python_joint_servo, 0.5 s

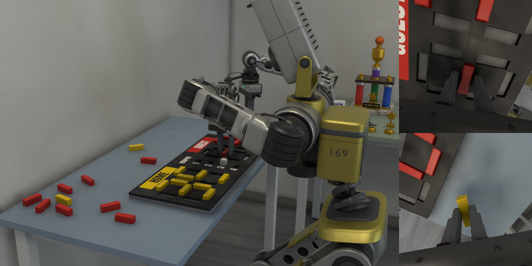R joints 138 90 -121 114 -83 105 -15, 329 -420 104, 0 0 -100, 64 -76 0, 15. L joints 104 -18 -101 76 -72 79 0, 333 -173 34, -1 -1 -100, -100 1 1, 26. Torso joints 233. Base. Camera -180 1239 592, 38 -87 -31, -92 -40 0
right.servo_j([2.415, 1.565, -2.118, 1.992, -1.446, 1.840, -0.258])
right.gripper.move(0.015)
left.servo_j([1.823, -0.312, -1.760, 1.325, -1.261, 1.372, 0.001])
left.gripper.move(0.026)
torso.move(0.233)
base.move(0.000, 0.000, 0.000)

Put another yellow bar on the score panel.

right.servo_j([2.404, 1.546, -2.112, 2.030, -1.426, 1.824, -0.186])
right.gripper.move(0.000)
left.servo_j([1.854, -0.301, -1.730, 1.327, -1.240, 1.402, 0.000])
left.gripper.move(0.033)
